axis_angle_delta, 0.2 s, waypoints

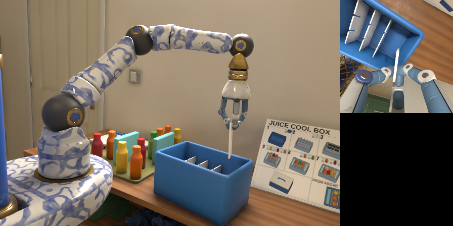R 419 -366 293, 0 -1 -100, -12 -99 1, 0, tips 0 -9 146, 8 2 145, -1 6 144. Base. Camera -398 -620 493, 84 51 -20, 53 -85 6

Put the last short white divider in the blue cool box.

position: 0.3 -1.2 0.1; rotation: 0.40 -0.92 0.00 1.2; gripper: 3.0; thumb: 0.1 2.7 -1.9; index: -3.1 -1.5 -2.6; middle: 2.0 -2.3 -2.2
base: 0.0 0.0 0.0
